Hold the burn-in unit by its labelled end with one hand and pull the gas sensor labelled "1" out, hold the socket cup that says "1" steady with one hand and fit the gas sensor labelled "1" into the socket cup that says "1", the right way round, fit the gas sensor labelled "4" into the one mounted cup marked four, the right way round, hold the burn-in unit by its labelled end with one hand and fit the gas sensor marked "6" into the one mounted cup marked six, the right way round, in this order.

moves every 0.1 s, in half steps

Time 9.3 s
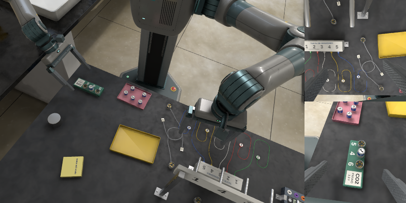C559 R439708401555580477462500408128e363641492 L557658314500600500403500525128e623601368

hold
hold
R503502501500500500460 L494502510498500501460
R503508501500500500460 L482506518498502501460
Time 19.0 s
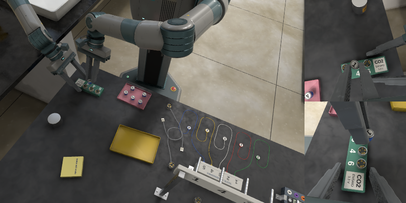C559 R442717400556580477461500408066e364645488 L453700394484593466410500543018e532609374

R496448502 L563488505502452499500
R503438496500498500500 L591490504504430498500
R514438484 L612492505504416500500
R536452464500496500500 L623496504506404499500e534490483
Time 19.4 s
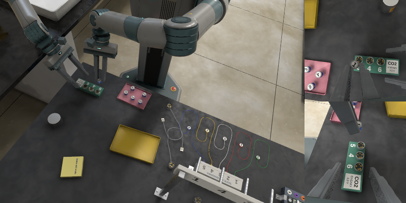C559 R441708399556580477461500408066e364643488 L465698395496593464400499509019e534607373

R556468446500494500474 L626498503506400499500e539492481
R573484431500492500500 L623500497506398499500e547494477
R581492424499492498500 L619498493504398500500e556500473
R586496422499492498500 L615498488504398500500e567500469
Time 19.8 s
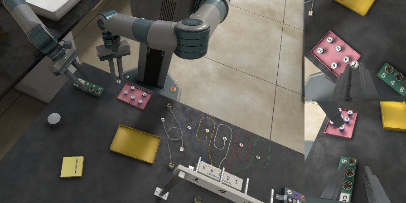C559 R451704388557580479465500406040e366644472 L485698394515595471412499453019e542606370

R587496419499494498500 L608498485504398503500e576500469
R589496418499494498500e542510377 L604498480503398501500e585498469
R589496418499494498500 L602498476501398502500
R589496418497492499500 L597498470501398502500
